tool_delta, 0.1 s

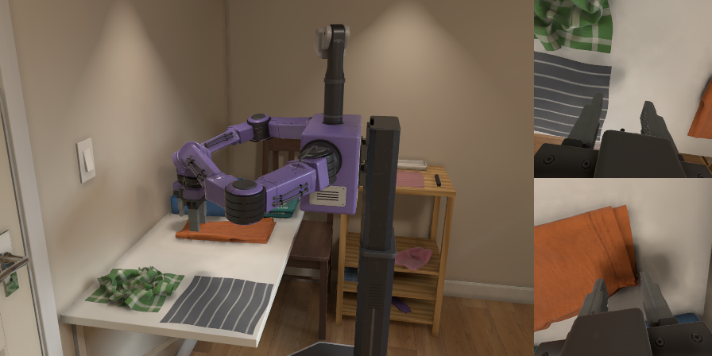R -292 679 1686, 0 100 0, -98 0 21, 44. L -210 583 1364, 0 100 0, 21 0 98, 51. Base. Camera 1526, 0 31 95, 100 0 0

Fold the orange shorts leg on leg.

R500500500499500500500 L500500500 B500500500
